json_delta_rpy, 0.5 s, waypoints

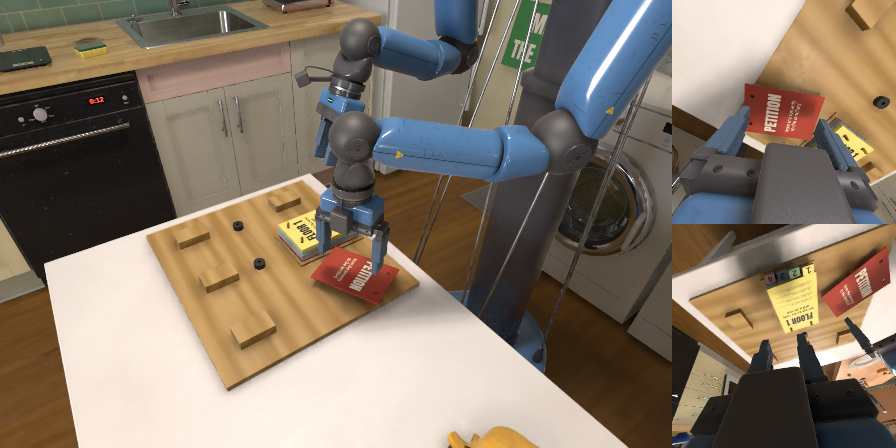R 366 -182 175, 39 4 -92, 11 99 9, 37. L 445 13 93, 2 1 -100, 44 -90 0, 94. Base. Camera 789 473 612, -44 -65 -62, -82 57 -1

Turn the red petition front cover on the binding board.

{"right": {"position": {"x": 0.3, "y": 0.8, "z": -0.9}}, "left": {"position": {"x": -16.1, "y": -7.0, "z": -33.1}, "rotation": {"roll": -0.3, "pitch": 0.3, "yaw": 0.1}}, "base": {"forward": -0.6, "left": 0.8, "turn_left": 0.0}}
